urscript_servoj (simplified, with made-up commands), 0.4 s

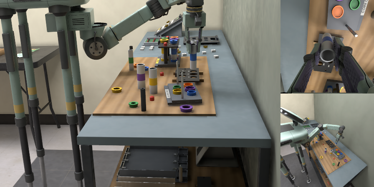R joints -11 119 81 81 64 108 12, 654 -280 178, -1 10 -99, -100 -4 0, 25. Torso joints 573. Base. Camera 385 -1836 502, 2 95 -31, 100 -4 -5
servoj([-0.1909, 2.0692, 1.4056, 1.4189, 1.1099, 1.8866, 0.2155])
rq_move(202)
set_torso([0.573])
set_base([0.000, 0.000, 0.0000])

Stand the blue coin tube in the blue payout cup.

servoj([0.1123, 2.0567, 1.5147, 1.2070, 1.1458, 1.8992, 0.1567])
rq_move(254)
set_base([0.000, 0.000, -0.0001])
